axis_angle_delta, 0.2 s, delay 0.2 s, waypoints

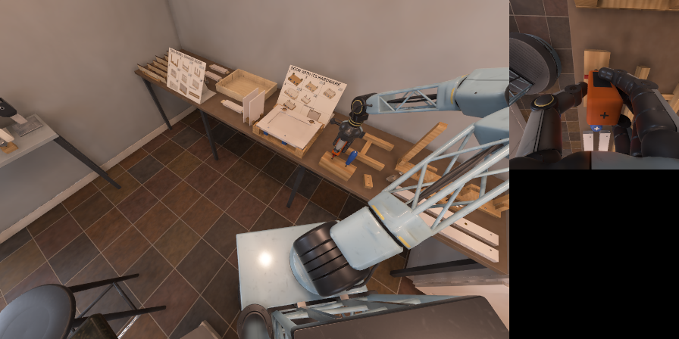R 588 -341 183, 5 -1 -100, 69 -73 4, 35, tips 0 -21 174, 30 15 177, 0 38 177, -30 1 176. Base. Head -8 56. Camera 11 193 922, 56 -7 -83, -13 -99 0

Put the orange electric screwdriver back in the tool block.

position: 0.0 0.0 -0.6; rotation: -0.89 0.43 -0.16 0.3; gripper: 2.1; thumb: 0.0 2.3 -1.1; index: 0.0 -0.6 -0.2; middle: 0.0 -3.5 -1.2; ring: 0.0 0.0 0.0
base: 0.0 0.0 0.0
